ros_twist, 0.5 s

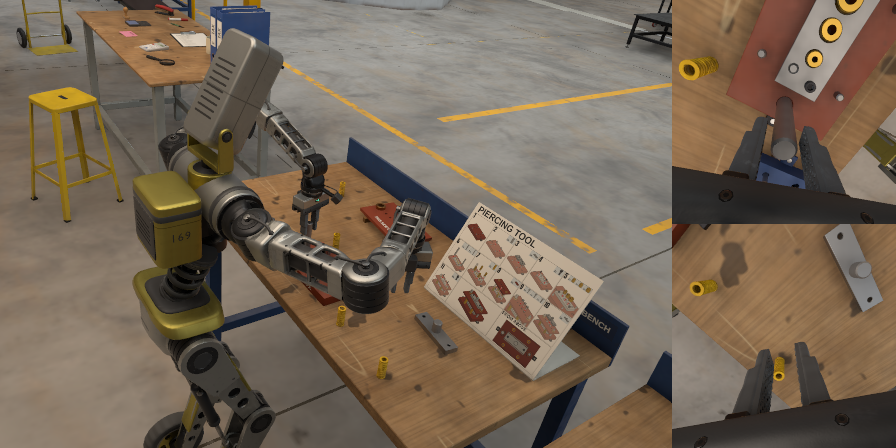R 375 -360 191, 0 0 -100, 87 -50 0, 22. L 389 73 111, 0 0 -100, -97 -24 0, 32. Base. Camera -464 -1156 1032, 53 68 -51, 82 -56 10

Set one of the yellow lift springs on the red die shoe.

right_twist: {linear: {x: 0.000, y: 0.000, z: 0.000}, angular: {x: 0.00, y: 0.00, z: 0.00}}
right_gripper: {position: 0.022}
left_twist: {linear: {x: 0.002, y: 0.000, z: 0.039}, angular: {x: 0.00, y: 0.00, z: 0.00}}
left_gripper: {position: 0.032}
cmd_vel: {linear: {x: 0.000, y: 0.000}, angular: {z: 0.000}}
